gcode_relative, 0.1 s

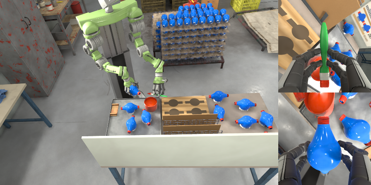R 382 -49 159, 3 22 -98, 32 -93 -20, 69, tips 19 -43 146, 18 42 146, -18 42 146, -18 -43 146. L 583 98 194, 52 -36 -77, 16 -85 51, 12, tips 18 12 146, 18 -16 146, -18 -11 146, -18 10 145. Base. Camera 1538 -410 1396, -65 23 -73, 45 88 -12

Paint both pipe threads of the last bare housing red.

T1 G91 G1 X0.0 Y0.0 Z0.0 A0.1 B2.3 C-10.6 S54.4
T2 G91 G1 X0.1 Y-7.2 Z1.0 A2.0 B-3.1 C-1.3 S0.0
